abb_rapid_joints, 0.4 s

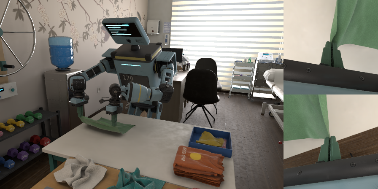R joints 86 24 -65 82 64 -97 -39, 564 -140 902, 5 3 -100, 100 -1 5, 2. L joints 87 23 -67 82 64 -96 -37, 564 130 901, 6 -1 -100, -100 -1 -6, 2. Torso joints 452. Base. Camera 1487 793 1420, -85 -44 -28, -47 88 2
T_ROB_R: MoveAbsJ [86.3,24.3,-64.9,82.2,64.0,-96.9,-39.0], vmax, fine, tool0;
T_ROB_R: g_MoveTo 2.2;
T_ROB_L: MoveAbsJ [87.4,23.3,-67.1,82.1,64.0,-96.1,-37.1], vmax, fine, tool0;
T_ROB_L: g_MoveTo 2.2;
Set_torso [451.9];
Set_base [0.0,0.0,0.0];

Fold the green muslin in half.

T_ROB_R: MoveAbsJ [79.3,21.5,-59.3,79.3,58.4,-99.0,-42.1], vmax, fine, tool0;
T_ROB_R: g_MoveTo 4.0;
T_ROB_L: MoveAbsJ [80.0,20.5,-60.6,78.8,58.5,-98.6,-41.3], vmax, fine, tool0;
T_ROB_L: g_MoveTo 5.0;
Set_torso [467.8];
